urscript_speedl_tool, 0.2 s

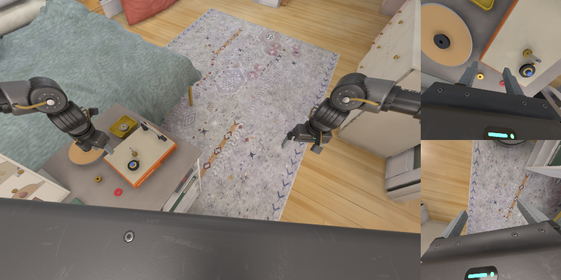R 364 619 337, 1 100 1, -100 1 8, 110. L -407 637 326, 0 100 0, 96 0 -29, 56. Base. Camera 754, 2 86 51, 100 -2 0

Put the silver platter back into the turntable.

speedl(in_tool([0.000, 0.000, 0.000, 0.00, 0.00, 0.00]), a=5) # right
rq_move(0) # right
speedl(in_tool([0.018, -0.216, 0.049, 0.00, 0.00, 0.00]), a=5) # left
rq_move(126) # left
set_base([0.000, 0.000, 0.00])
